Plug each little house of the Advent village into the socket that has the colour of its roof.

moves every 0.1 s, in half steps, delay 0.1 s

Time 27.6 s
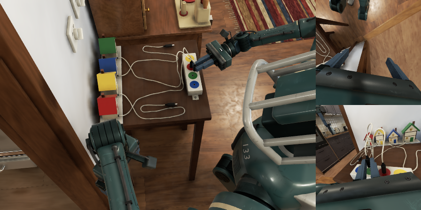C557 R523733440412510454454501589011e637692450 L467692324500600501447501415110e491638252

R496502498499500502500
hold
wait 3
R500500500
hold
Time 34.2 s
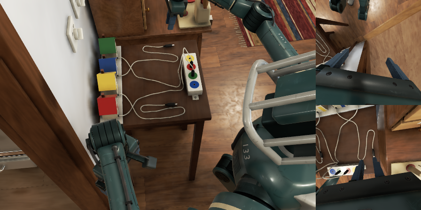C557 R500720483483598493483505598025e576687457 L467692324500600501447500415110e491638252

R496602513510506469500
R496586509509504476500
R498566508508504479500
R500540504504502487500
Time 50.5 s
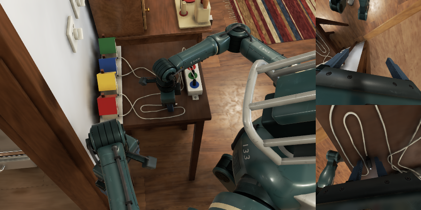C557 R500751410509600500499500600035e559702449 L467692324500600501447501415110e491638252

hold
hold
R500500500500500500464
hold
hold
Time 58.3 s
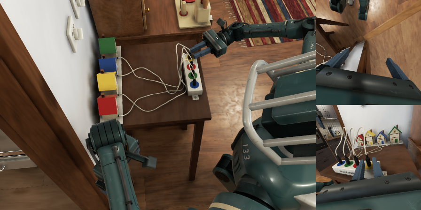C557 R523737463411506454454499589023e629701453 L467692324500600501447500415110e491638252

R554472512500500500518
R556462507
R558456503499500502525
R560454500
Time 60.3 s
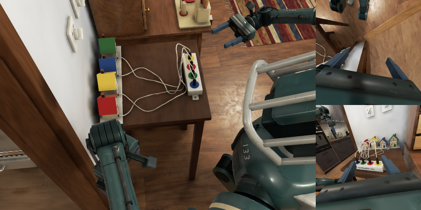C557 R547721466411505454454499589075e644682445 L467692324500600501447500415110e491638252

done
